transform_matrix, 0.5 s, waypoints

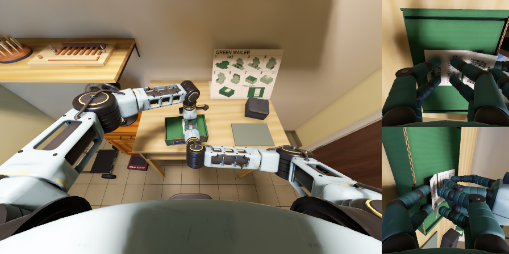R 450 4 971, 81 9 -57, 57 7 82, 11, tips 19 -32 131, 19 -5 122, -19 -4 122, -19 -29 130. L 510 7 949, 1 0 -100, -99 -11 -1, 15, tips 18 16 131, 19 -15 131, -19 -15 130, -19 15 131. Base. Head 0 58. Camera 121 0 1524, 53 0 -85, 0 -100 0
right matrix: -0.117 0.570 0.813 0.450 0.993 0.070 0.094 0.004 -0.003 0.819 -0.574 0.971; gripper: 0.011; thumb: 0.019 -0.032 0.131; index: 0.019 -0.005 0.122; middle: -0.019 -0.004 0.122; ring: -0.019 -0.029 0.130
left matrix: 0.112 -0.994 0.009 0.510 -0.994 -0.112 -0.003 0.007 0.004 -0.009 -1.000 0.949; gripper: 0.015; thumb: 0.018 0.016 0.131; index: 0.019 -0.015 0.131; middle: -0.019 -0.015 0.130; ring: -0.019 0.015 0.131
base: 0.000 0.000 0.000
head: 0.001 1.011

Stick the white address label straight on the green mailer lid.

right matrix: -0.117 0.571 0.813 0.447 0.993 0.069 0.095 0.003 -0.002 0.818 -0.575 0.970; thumb: 0.019 -0.032 0.130; index: 0.019 -0.004 0.122; middle: -0.019 -0.005 0.121; ring: -0.019 -0.028 0.129
left matrix: 0.111 -0.994 0.002 0.509 -0.994 -0.111 -0.002 0.007 0.002 -0.002 -1.000 0.942; gripper: 0.016; index: 0.019 -0.016 0.132; middle: -0.019 -0.016 0.131; ring: -0.019 0.016 0.131
